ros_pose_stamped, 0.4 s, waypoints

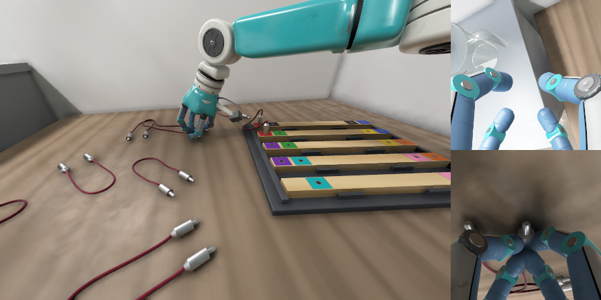R 562 65 17, 18 39 -90, -35 88 31, 2, tips 0 -12 120, 13 0 122, 0 4 116, -5 0 117. L 463 459 429, 52 23 -82, 51 -85 8, 35, tips 0 24 123, 24 0 123, 0 -24 123, -24 0 123. Base. Head -3 32. Camera 167 -5 199, 85 -4 -52, -5 -100 0
right_pose: {position: {x: 0.5623, y: 0.0647, z: 0.0170}, orientation: {x: -0.157, y: 0.963, z: 0.182, w: 0.124}}
right_gripper: {position: 0.0021}
right_thumb: {thumb_x: 0.0000, thumb_y: -0.0117, thumb_z: 0.1201}
right_index: {index_x: 0.0131, index_y: 0.0000, index_z: 0.1216}
right_middle: {middle_x: 0.0000, middle_y: 0.0039, middle_z: 0.1160}
right_ring: {ring_x: -0.0050, ring_y: 0.0000, ring_z: 0.1166}
left_pose: {position: {x: 0.4629, y: 0.4592, z: 0.4295}, orientation: {x: -0.917, y: -0.268, z: -0.294, w: 0.040}}
left_gripper: {position: 0.0354}
left_thumb: {thumb_x: 0.0000, thumb_y: 0.0243, thumb_z: 0.1234}
left_index: {index_x: 0.0244, index_y: 0.0000, index_z: 0.1231}
left_middle: {middle_x: 0.0000, middle_y: -0.0245, middle_z: 0.1232}
left_ring: {ring_x: -0.0244, ring_y: 0.0000, ring_z: 0.1235}
base: {forward: 0.0000, left: 0.0000, turn_left: 0.000}
head: {pan: -0.052, tilt: 0.550}

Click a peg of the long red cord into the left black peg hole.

right_pose: {position: {x: 0.5211, y: 0.0588, z: 0.0208}, orientation: {x: -0.338, y: 0.915, z: 0.201, w: 0.091}}
right_gripper: {position: 0.0000}
right_thumb: {thumb_x: 0.0000, thumb_y: 0.0143, thumb_z: 0.0986}
right_index: {index_x: -0.0254, index_y: 0.0000, index_z: 0.0826}
right_middle: {middle_x: 0.0000, middle_y: -0.0237, middle_z: 0.0886}
right_ring: {ring_x: 0.0240, ring_y: 0.0000, ring_z: 0.0881}
left_pose: {position: {x: 0.4632, y: 0.4592, z: 0.4294}, orientation: {x: -0.917, y: -0.268, z: -0.294, w: 0.040}}
left_gripper: {position: 0.0350}
left_thumb: {thumb_x: 0.0000, thumb_y: 0.0245, thumb_z: 0.1233}
left_index: {index_x: 0.0249, index_y: 0.0000, index_z: 0.1232}
left_middle: {middle_x: 0.0000, middle_y: -0.0245, middle_z: 0.1238}
left_ring: {ring_x: -0.0243, ring_y: 0.0000, ring_z: 0.1235}
